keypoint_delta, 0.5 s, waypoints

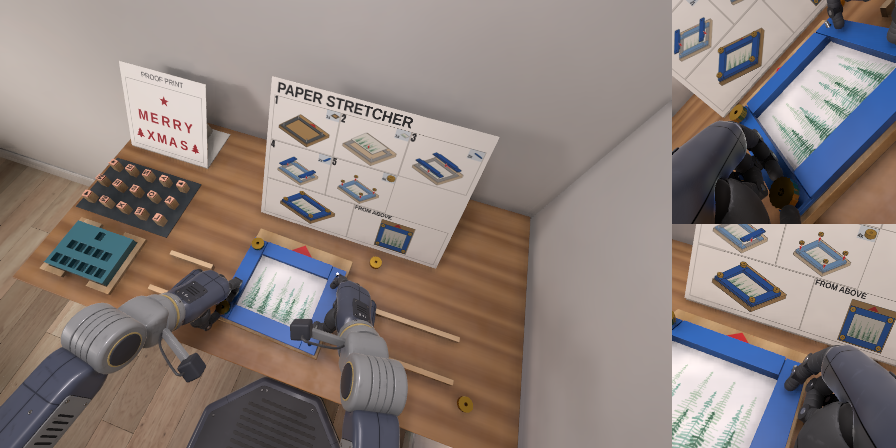R 5 623 152, -40 90 15, 35 1 94, 45, tips 17 6 124, 15 90 124, 6 43 74, -10 40 66, -22 39 59. L -195 637 149, 0 100 0, -55 0 -83, 14, tips 18 -27 106, 17 -66 107, 7 -45 70, -10 -41 62, -22 -40 56. Base. Camera 1470, 3 88 47, 100 -4 0

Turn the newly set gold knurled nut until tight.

R499508499506500512494501482t498505501i500496500m500500500r500500500l500500500 L500501500508499512493499489t495491498i504509499m500500499r500500500l501500499 B500500500
